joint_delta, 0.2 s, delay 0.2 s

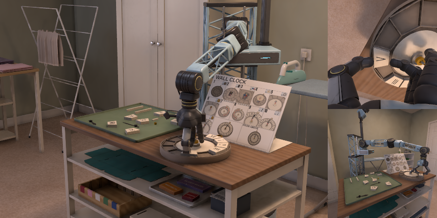R joints 10 88 -57 32 60 77 161, 915 -357 53, -4 2 -100, -95 32 5, 40, tips 0 -34 157, 30 114 165, 0 29 158, -30 107 171. Torso joints 621. Base. Camera 2711 -592 708, -96 7 -26, 7 100 0

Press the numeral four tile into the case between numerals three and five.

R442440499699509447292505t500498501i500509493m500504502r500515488 B500500500
